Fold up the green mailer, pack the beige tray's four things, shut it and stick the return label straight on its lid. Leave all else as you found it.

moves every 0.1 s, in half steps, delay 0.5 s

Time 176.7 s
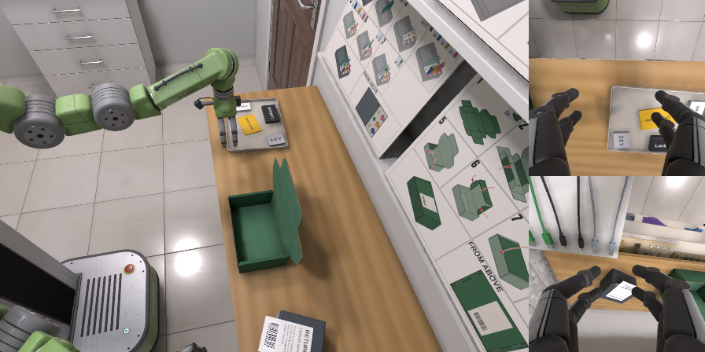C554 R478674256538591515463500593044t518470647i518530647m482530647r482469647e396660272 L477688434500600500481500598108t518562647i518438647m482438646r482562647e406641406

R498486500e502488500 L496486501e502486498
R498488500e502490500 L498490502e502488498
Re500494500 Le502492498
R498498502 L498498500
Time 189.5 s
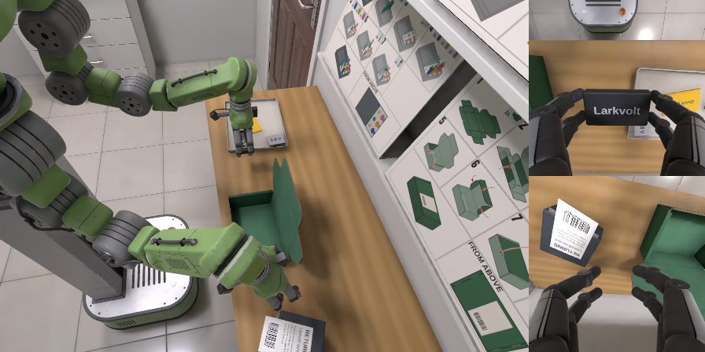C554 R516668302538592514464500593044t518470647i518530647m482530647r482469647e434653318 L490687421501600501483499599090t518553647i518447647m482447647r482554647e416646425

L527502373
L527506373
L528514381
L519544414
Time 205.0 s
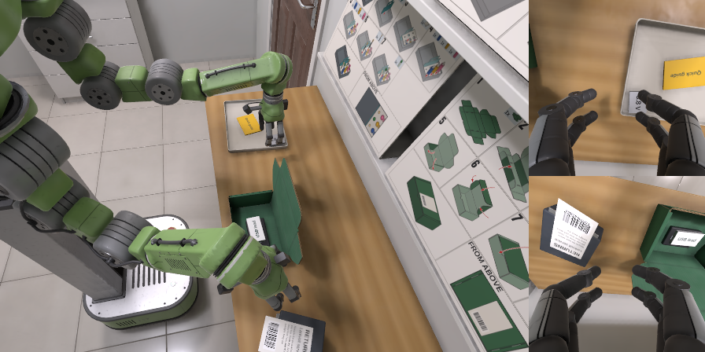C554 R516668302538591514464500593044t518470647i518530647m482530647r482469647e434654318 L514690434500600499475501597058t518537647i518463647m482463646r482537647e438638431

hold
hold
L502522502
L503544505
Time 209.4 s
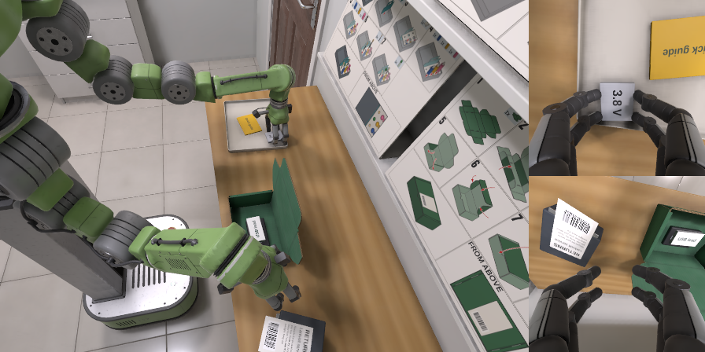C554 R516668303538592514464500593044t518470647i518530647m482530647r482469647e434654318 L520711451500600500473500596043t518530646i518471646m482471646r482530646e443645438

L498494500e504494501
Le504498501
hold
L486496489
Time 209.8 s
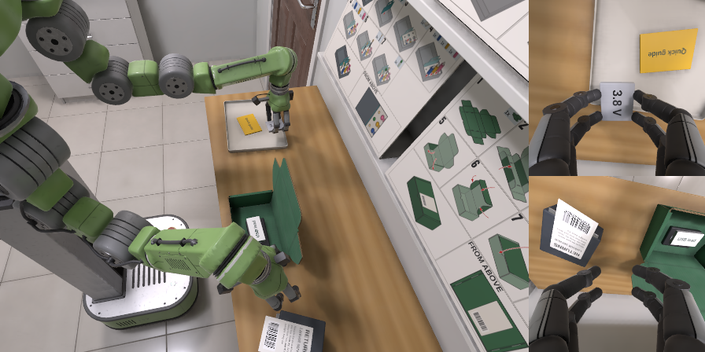C554 R516668302538591514464500593044t518470647i518530647m482530647r482469647e434654318 L520694451501600500473500596043t518530646i518471646m482471646r482530646e443639438

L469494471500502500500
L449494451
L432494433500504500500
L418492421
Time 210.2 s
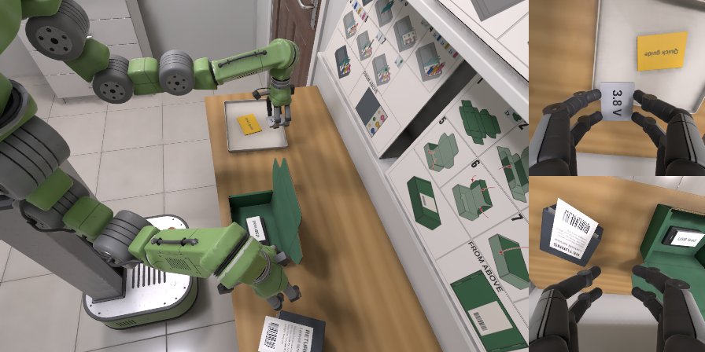C554 R516668303538592514464500593044t518470647i518530647m482530647r482469647e433653318 L520691451501600500473501596043t518530646i518471646m482471646r482530646e444637438

L412492411500504502500
L413492405
Re502498500 L418492400497504504500e437518469
L442494393497506504500
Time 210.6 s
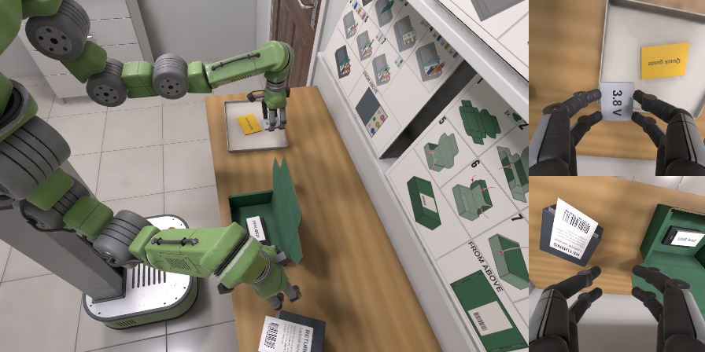C554 R516668303538592514464500593044t518470647i518530647m482530647r482469647e433653318 L514690445501600500474500597043t518530646i518471646m482471646r482530646e438639435

L479500382
L509500373500504502500
L523502372500504502500
L530502371
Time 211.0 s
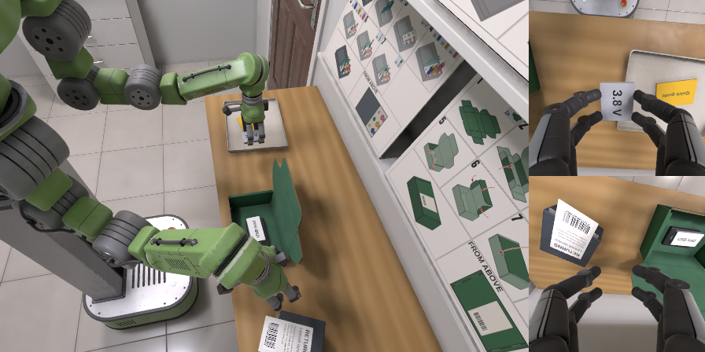C554 R516668302538592515464500593044t518470647i518530647m482530647r482469647e434653318 L497688426502600500477500597043t518530646i518471646m482471646r482530646e420643428

L532502372
L533500374
L535500376
L535510385
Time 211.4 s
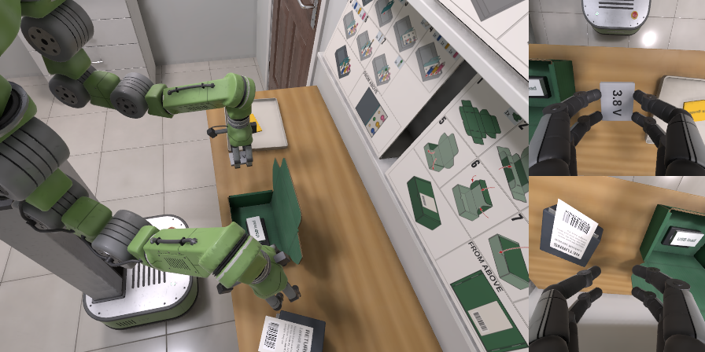C554 R516668303538591514464500593044t518470647i518530647m482530647r482469647e433653318 L491688401501600500480500598043t518530646i518471646m482471646r482530646e417643420

L532528398
L523544427
L509556465
L500552492
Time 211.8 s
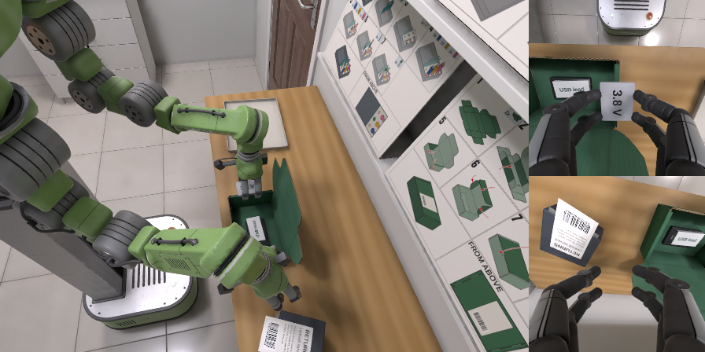C554 R516668302538592514464500593044t518470647i518530647m482530647r482469647e433653318 L498689374500600501481499598043t518530646i518471646m482471646r482530646e429638406

L498534502
L500520502
L500518502
L498514502
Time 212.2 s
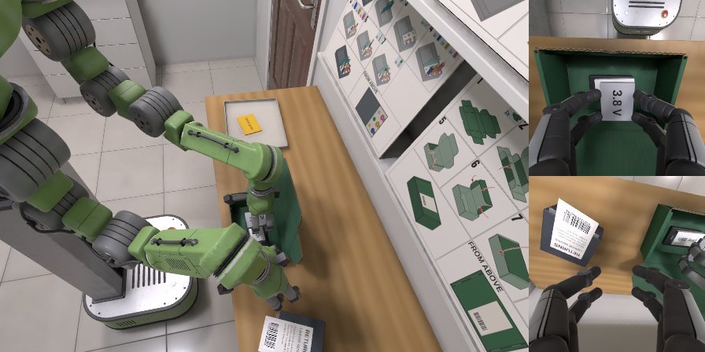C554 R516668302538591514464500593044t518470647i518530647m482530647r482469647e433653319 L505695352499600501481499598043t518530646i518471646m482471646r482530646e439633393

hold
L498500502
hold
hold
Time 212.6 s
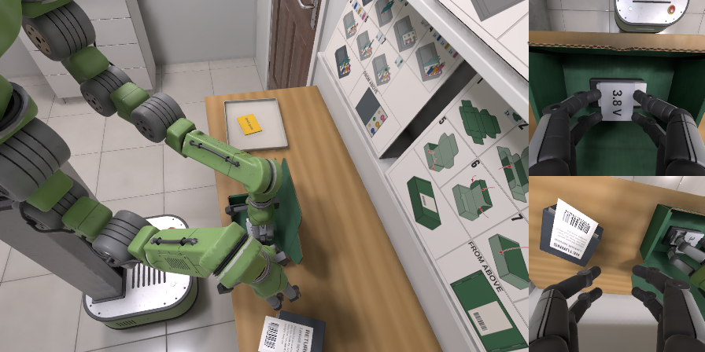C554 R516668303538591514464500593044t518470647i518530647m482530647r482469647e433653319 L505703351500600500481500598043t518530646i518471646m482471646r482530646e440637392

hold
Lt500492499i500512498m500511498r500489498
Lt500497499i500504499m500504499r500496499
Lt500501500i500499500m500499500r500501500
Lt500501500i500499500m500499500r500501500
Lt500502500i500498500m500498500r500502500
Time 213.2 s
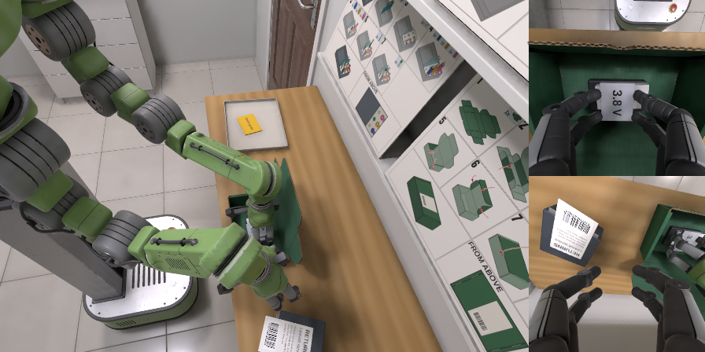C554 R516668302538591514464500593044t518470647i518530647m482530647r482469647e433653318 L505705351500600500481500598043t518530646i518470646m482471646r482530646e440638393

Lt500502500i500498500m500498500r500502500
Lt500506500i500494500m500493500r500506500
Lt500512500i500486500m500488500r500511500
Lt500515500i500480500m500485500r500514500
Lt500512500i500486500
Li500494500m500493500r500506500
Lt500502500i500501500
L498494502
L498470502t500499500
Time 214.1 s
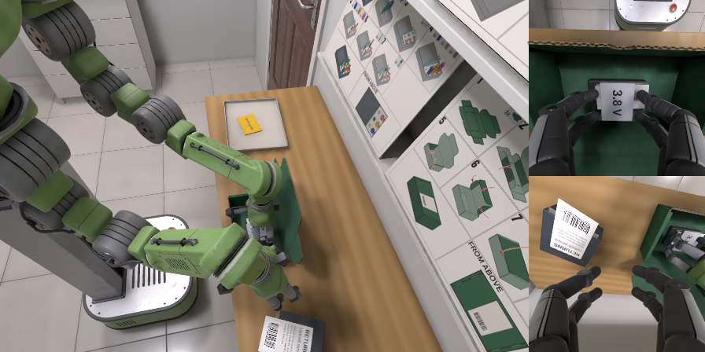C554 R516668302538591514464500593044t518470647i518530647m482530647r482469647e433653318 L505705351500600500481500598053t518535646i518466646m482466646r482535646e440638393

L495444505
L489424524
L482422551
L471448586
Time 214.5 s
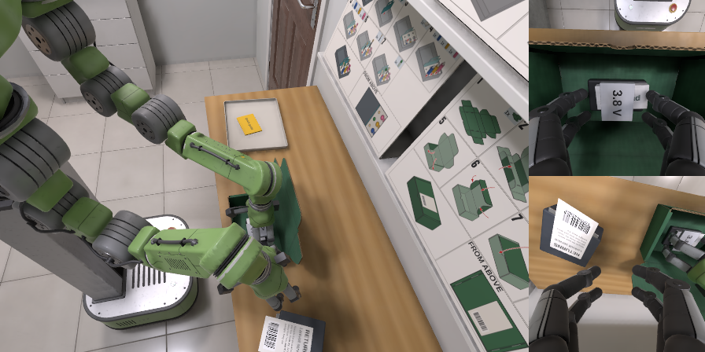C554 R516668302538591514464500593044t518470647i518530647m482530647r482469647e433653318 L505705351500600500481500598082t518549646i518451646m482453646r482547646e440638393

L463480613500502502500
L461496627500512502500
L460498629502526502500
L462498629504540503500
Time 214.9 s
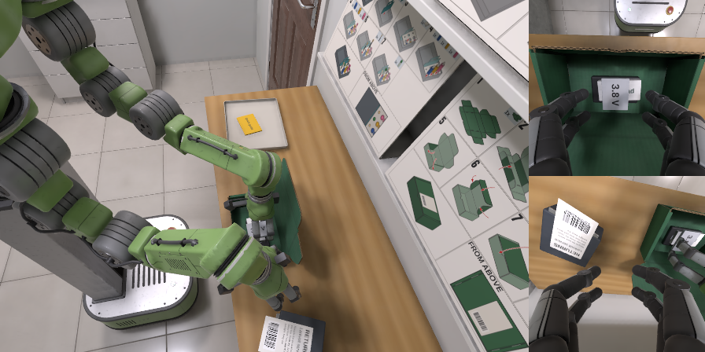C554 R516668302538592515464500593044t518470647i518530647m482530647r482469647e433653318 L504695353501600500481501598080t518548646i518452646m482452646r482547646e438635394

L466498630502550502500
L468498630502554502500
L470498631502556500500
L482496633502556500500
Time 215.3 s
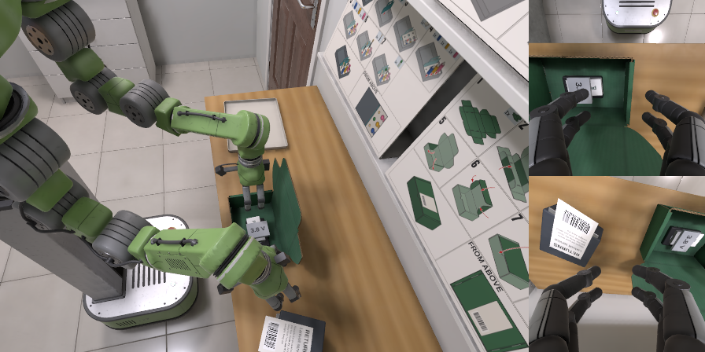C554 R516668303538592515464500593044t518470647i518530647m482530647r482469647e433653318 L498688375502600498484502599080t518548646i518452646m482452646r482547646e427638408

L494496633504556503500
L506496634504556501500
L517498632502556500500
L519506630502556500500e532502543
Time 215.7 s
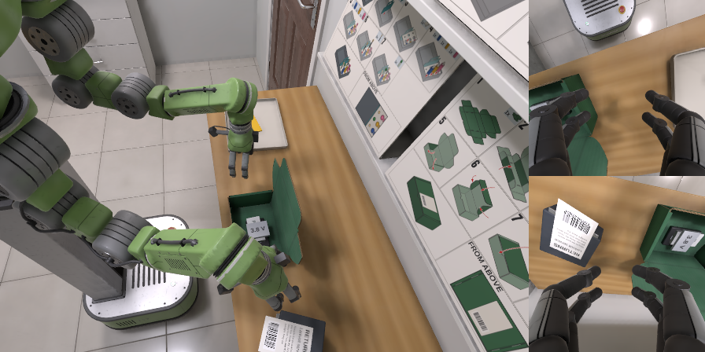C554 R516668302538591515464500593044t518470647i518530647m482530647r482469647e433653318 L491688399501600498513502599080t518548646i518452646m482452646r482547646e417643420

L518518626502554500500
L515530611502548498500
L512538592502542498500
L509536569502534498500e515520525
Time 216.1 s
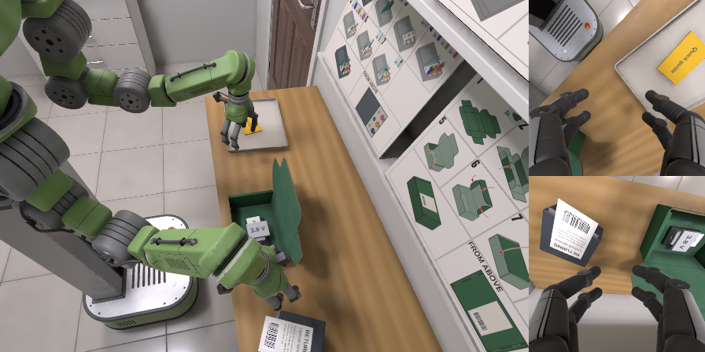C554 R516668302538591515464500593044t518470647i518530647m482530647r482469647e433653318 L489687427500600499552501585080t518548646i518452646m482452646r482547646e415646429

L505528548502524498500
L501514525502512498500
L500504508
L498500502
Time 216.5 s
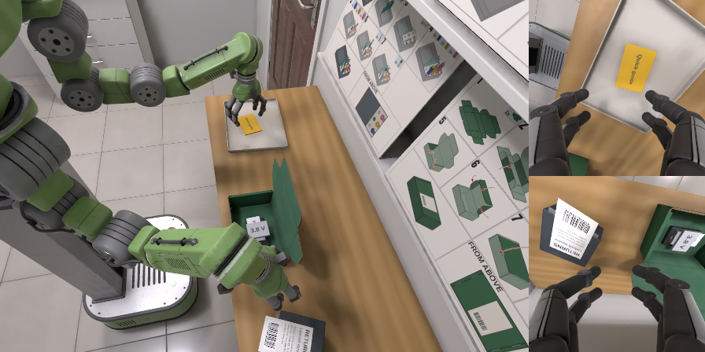C554 R516668303538591514464500593044t518470647i518530647m482530647r482469647e433653318 L493691456499600498584502554080t518548646i518452646m482452646r482547646e422648438

L498498500500500498500
L498498500
Lr500501500
Lt500504501i500496501m500496501r500505501
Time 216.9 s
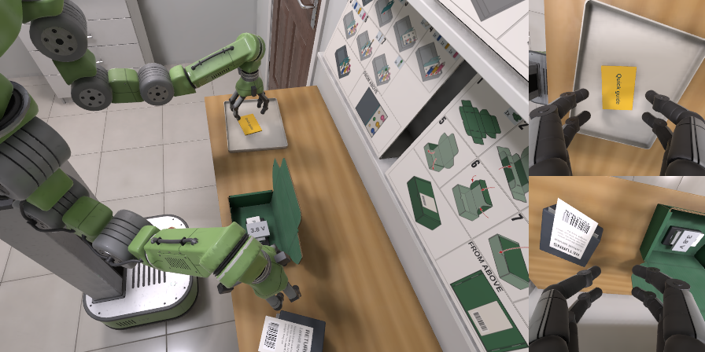C554 R516668303538591514464500593044t518470647i518530647m482530647r482469647e433653318 L495697467498600499592502538080t518548646i518452646m482452646r482547646e425651443

Lt500513502i500487502m500488502r500513502
Lt500518502i500479501m500480501r500521501
Lt500520499i500479499m500479499r500521499
Lt500512499
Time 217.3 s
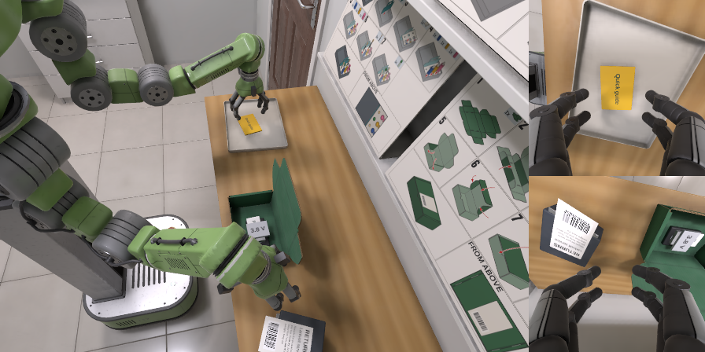C554 R516668303538591514464500593044t518470647i518530647m482530647r482469647e433653318 L495697467500600499593501538080t518548646i518452646m482452646r482547646e424651443

Lt500509499i500493499r500507499
Lt500505499m500497500
Lt500502499
L498500502t500496500i500504500m500504500r500497500
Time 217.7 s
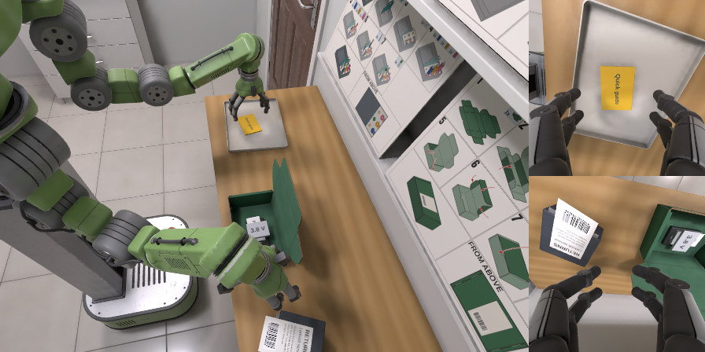C554 R516668303538592514464500593044t518470647i518530647m482530647r482469647e433653318 L495697467500600499593501538111t518563648i518436648m482437648r482564648e424651443

L498506502t500490500i500509500m500510500r500491500
L498514502t500487500i500512500m500512500r500488500
L498520500t500489500i500511500m500511500r500489500
L498522500t500493500i500511500m500511500r500489500
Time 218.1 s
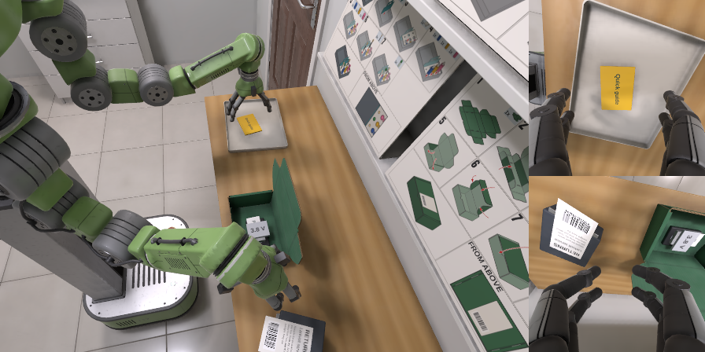C554 R516668303538592514464500593044t518470647i518530647m482530647r482469647e433653318 L495697467500600499593501538126t518575647i518426646m482427646r482574646e424651443

L498524502t500495500i500511500m500511500r500489500
L498526502t500496500i500511500m500511500r500489500
L498524502t500494500i500504500m500504500r500496500
L496522501t500493500i500504500m500504500r500496500
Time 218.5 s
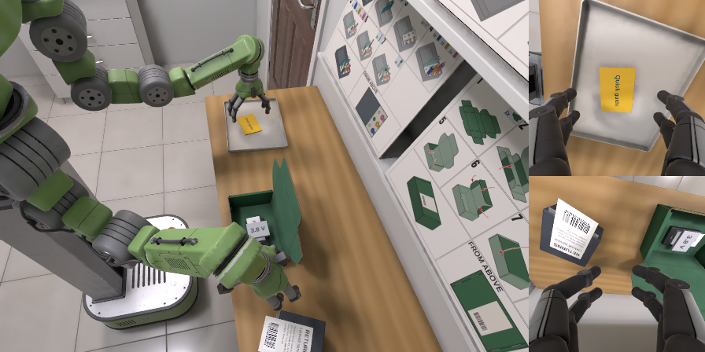C554 R516668303538591514464500593044t518470647i518530647m482530647r482469647e433653318 L495699467499600499592501538111t518563647i518436647m482437647r482564647e424652443

L496520501t500492500i500503500m500503500r500496500
L498520502t500497501i500512500m500512500r500488500
L498522502t500502500i500501500m500501500r500499500
L498524500t500498500i500500499m500499500r500501500
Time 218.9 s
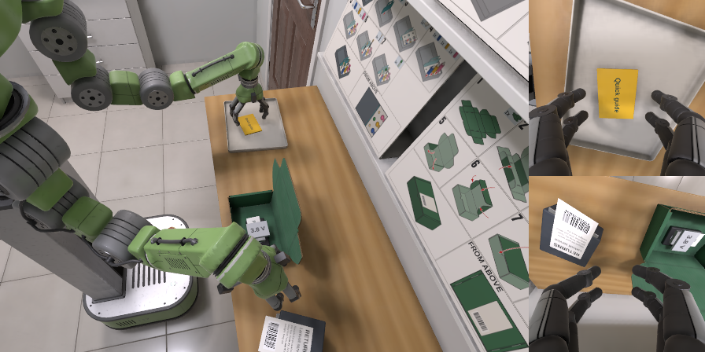C554 R516668303538592514464500593044t518470647i518530647m482530647r482469647e433653318 L495705467499600499593501538091t518556647i518449647m482449647r482551647e424655443

L498514500t500497499i500496500
Lr500502500
hold
Lr500502500
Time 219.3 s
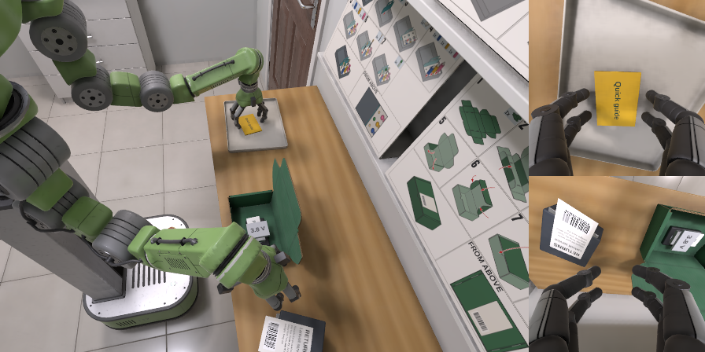C554 R516668303538591514464500593044t518470647i518530647m482530647r482469647e433653318 L495709468499600499592501538080t518549647i518453647m482454647r482547647e423657443

Lt500497500i500503500m500502500r500498499
Li500505500m500505500r500495500
Lt500487499i500519498m500519498r500481498
Lt500476496i500535493m500535493r500466493
Lt500475495i500536491m500536491r500465489
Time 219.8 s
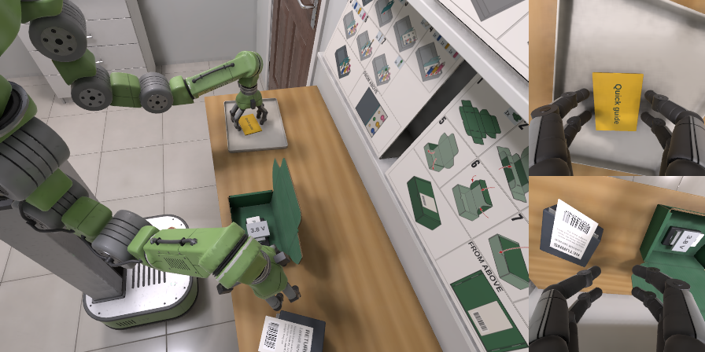C554 R516668303538591514464500593044t518470647i518530647m482530647r482469647e433653318 L495711468500600499592500538078t518547647i518453647m482454647r482545647e423659442

Lt500507499i500492499m500492499r500509500
Lt500514500i500487500m500488499r500511500
Lt500516499i500484499m500485499r500513500
Lt500511500r500511500
Lt500507500i500499500m500498500r500508500
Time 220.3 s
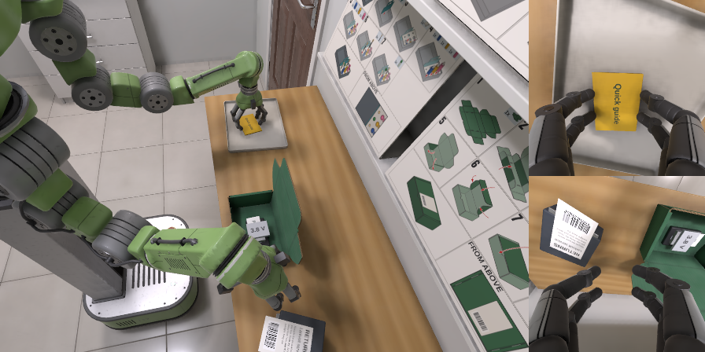C554 R516668303538591514464500593044t518470647i518530647m482530647r482469647e433653318 L495711468500600499592500538056t518537646i518465645m482465646r482534645e423658443

Lt500495495i500508494m500507494r500494494
L498504500t500492494i500509494r500491494
L498506500t500491493i500507493m500507493r500491493
Lt500495497i500505493m500505493r500494493
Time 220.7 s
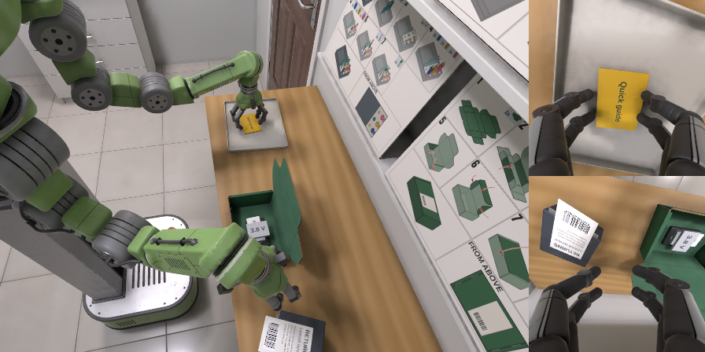C554 R516668302538591514464500593044t518470647i518530647m482530647r482469647e433653318 L495711468500600499592500538065t518541645i518460645m482460645r482539645e423659442

Lt500502503i500504493m500505493r500495493
Li500504494m500500501r500500501
Li500504496m500498503r500502503
Lt500502502i500505498
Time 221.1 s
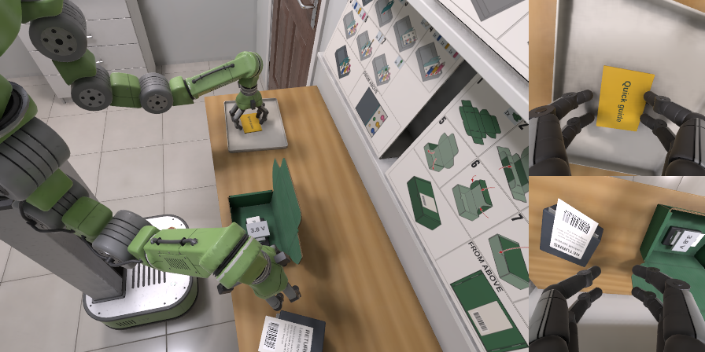C554 R516668303538591514464500593044t518470647i518530647m482530647r482469647e433653318 L495712468500600500592500538069t518544642i518459642m482459642r482543642e423659442

hold
Li500505500
Li500505500
Li500505500
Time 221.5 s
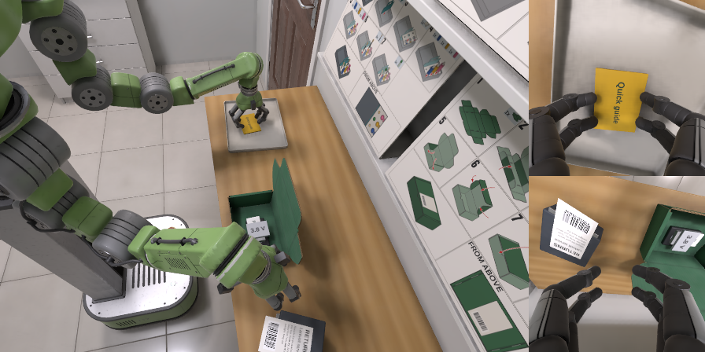C554 R516668303538591514464500593044t518470647i518530647m482530647r482469647e433653318 L495712468500600499593500538055t518538640i518467632m482466634r482535634e423659442

Li500505500
Li500505500
Li500505500
L498498502i500505500
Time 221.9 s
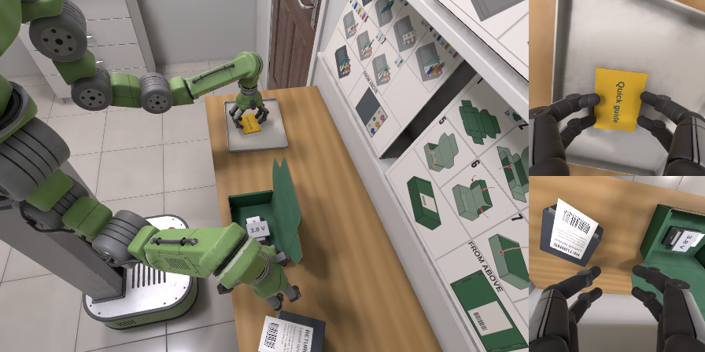C554 R516668303538591514464500593044t518470647i518530647m482530647r482469647e433653318 L495712468500600500592500538051t518539641i518472630m482463637r482537638e423659442

L498490502i500505500
L498484500i500505500
L498480500i500505500
L498480500i500505500
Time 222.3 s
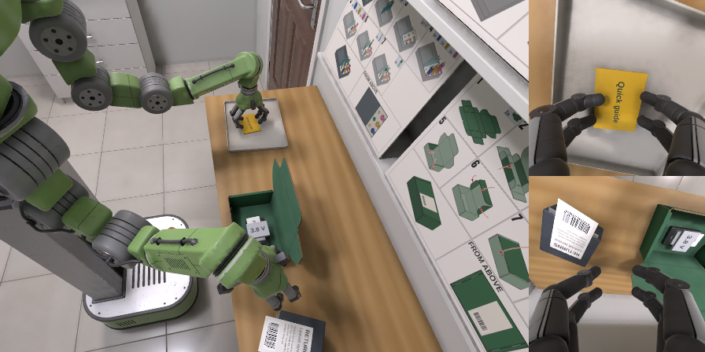C554 R516668303538591514464500593044t518470647i518530647m482530647r482469647e433653318 L495712468500600500592500538046t518539641i518477630m482463637r482537638e422659442

L498478500i500505500
L498476500i500505500
L498468500i500505500
L498456502i500505500
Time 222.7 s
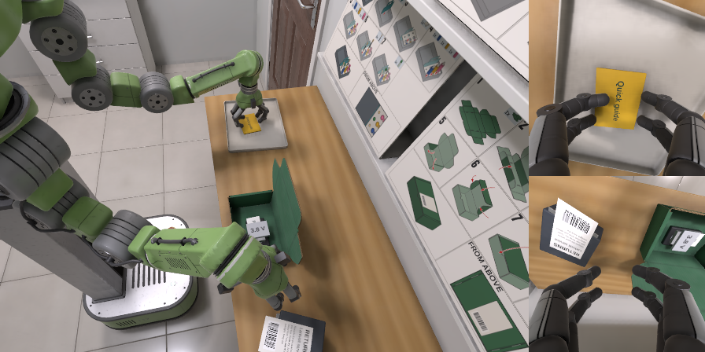C554 R516668303538592514464500593044t518470647i518530647m482530647r482469647e433653318 L495710468500600499593500538041t518540642i518483630m482463637r482537638e423658442

L498444502i500505500
L498438500t500496497i500501499m500502499r500497499
L498444500t500490491i500503497m500507498r500493498
L498468500t500493490i500502500m500503496r500497496
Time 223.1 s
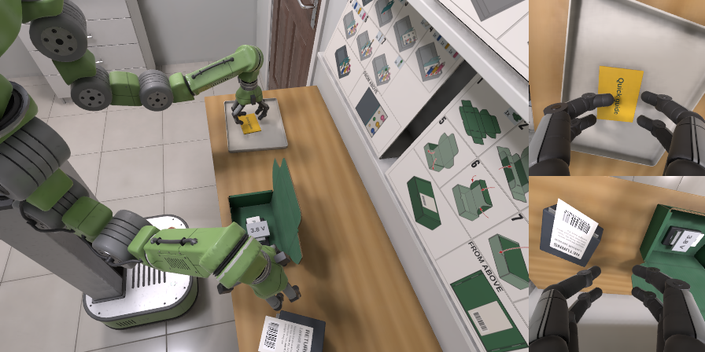C554 R516668303538591514464500593044t518470647i518530647m482530647r482469647e433653318 L495706467500600499593501538036t518541642i518488630m482463637r482537638e423656443

Lt500493492m500504494r500497494
Lr500498495
Lm500503497r500497497
Lt500498499m500503499r500496499
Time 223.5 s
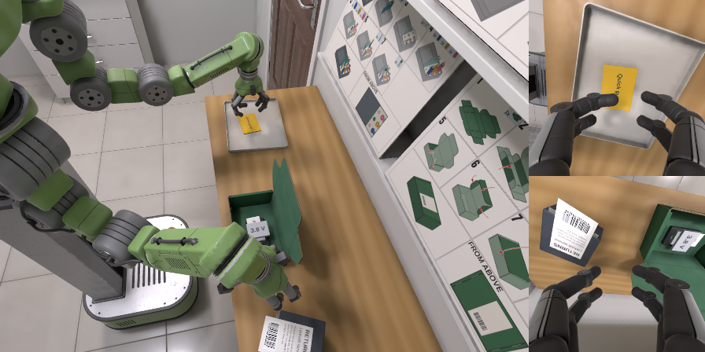C554 R516668303538592514464500593044t518470647i518530647m482530647r482469647e433653318 L495696468500600499593500538030t518540642i518494631m482463637r482537638e424650443

Lt500494500m500505500r500495500
Lt500492500m500505500r500495500
Lt500493500m500505500r500495500
Lt500495500m500505500r500495500
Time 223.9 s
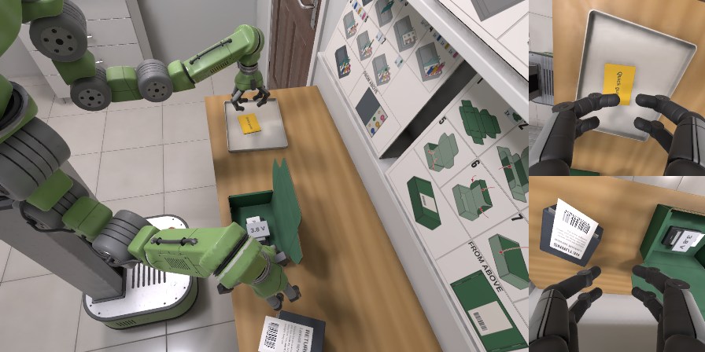C554 R516668303538592514464500593044t518470647i518530647m482530647r482469647e433653318 L495691467500600499592501538019t518531631i518496630m482468632r482532632e424648443

Lt500496500m500505500r500495500
Lt500496500m500505500r500495500
Lt500496500m500505500r500495500
Lt500496500m500505500r500495500
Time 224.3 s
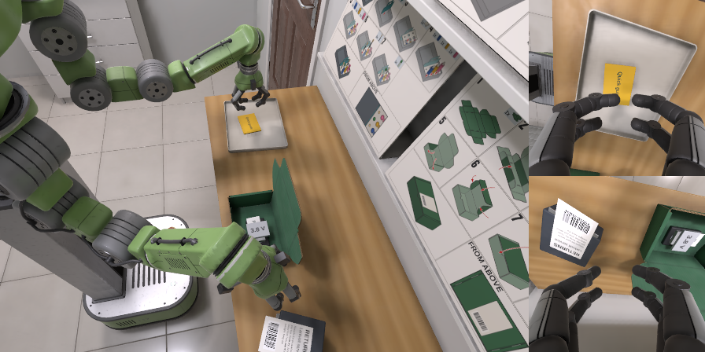C554 R516668303538591514464500593044t518470647i518530647m482530647r482469647e433653318 L495691467500600499593501538012t518524631i518496630m482473631r482527631e424648443

Lt500496500m500505500r500495500
Lt500496500m500505500r500495500
Lt500496500m500505500r500495500
Lt500496500m500505500r500495500
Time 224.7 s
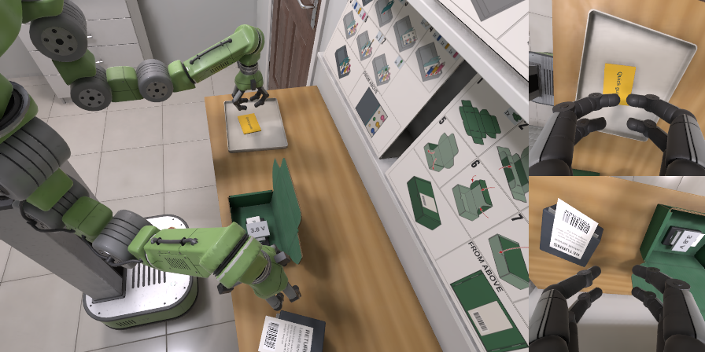C554 R516668303538592514464500593044t518470647i518530647m482530647r482469647e433653318 L495691467500600499593501538006t518518631i518496630m482479630r482521631e424648443

Lt500496500m500505500r500495500
Lt500495500m500505500r500495500
Lt500503500i500491500m500498500r500502500
L498506502500502500500t500509500i500486500m500491500r500509500
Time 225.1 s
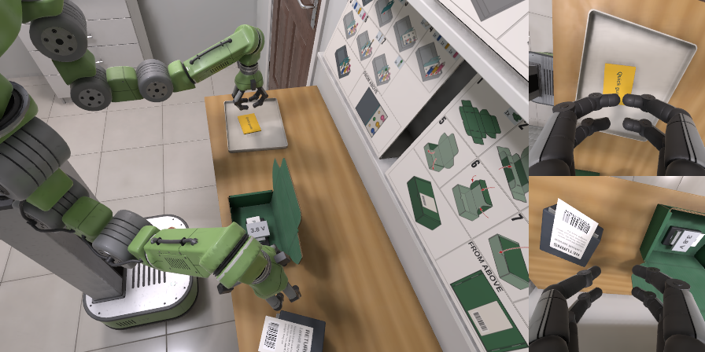C554 R516668303538592514464500593044t518470647i518530647m482530647r482469647e433653318 L495691467500600499593501538002t518514631i518496630m482485630r482516631e424648443

L500512502500506500500t500515500i500482500m500485500r500515500
L499516504500508500500t500517500i500481500m500482500r500518500
L497518504500506500500t500517502i500481504m500481504r500519504
L498518502500506500500t500514505i500485506m500486506r500514506
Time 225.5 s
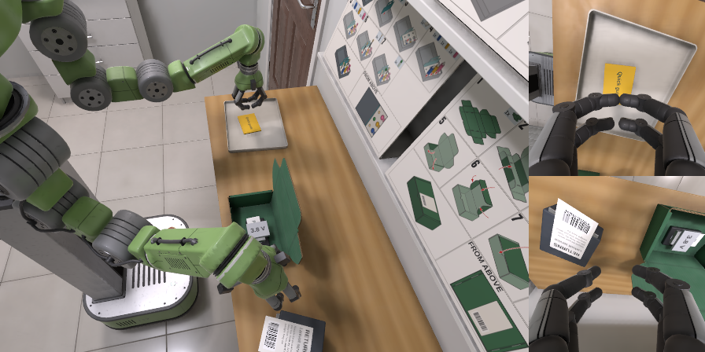C554 R516668303538592514464500593044t518470647i518530647m482530647r482469647e433653318 L495691467500600499593501538000t518509631i518496631m482490631r482510631e424648443

L498514502500506500500t500508505m500491505
L498512502500506498500
L498510502500504498500
hold
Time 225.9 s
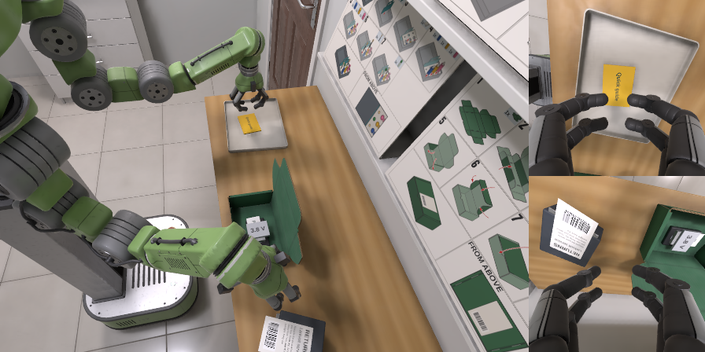C554 R516668303538591514464500593044t518470647i518530647m482530647r482469647e433653318 L495693468499600499594501535028t518523631i518478631m482478631r482522631e425649443

L498500500
hold
hold
L498510500t500502502i500497503m500497503r500503503
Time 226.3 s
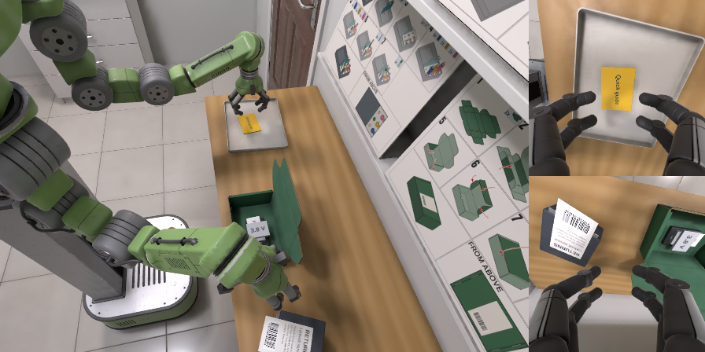C554 R516668303538592514464500593044t518470647i518530647m482530647r482469647e433653318 L495696468499600499595501531056t518536636i518464636m482464636r482536636e424652443

L498520502t500503505i500496505m500496506r500504505
L498522500
L498518500
L498510500
